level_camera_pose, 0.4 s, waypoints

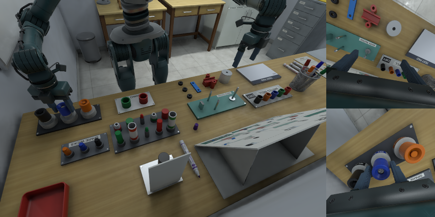R -365 464 387, -1 100 1, 100 1 6, 49. L 375 353 601, 0 100 0, 84 0 54, 110. Base. Camera 531, 3 75 66, 100 -4 0
R409616347499600501600501506049 L594588400500600500584500554110 B500500500

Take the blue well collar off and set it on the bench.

R409616347499600501567501426049
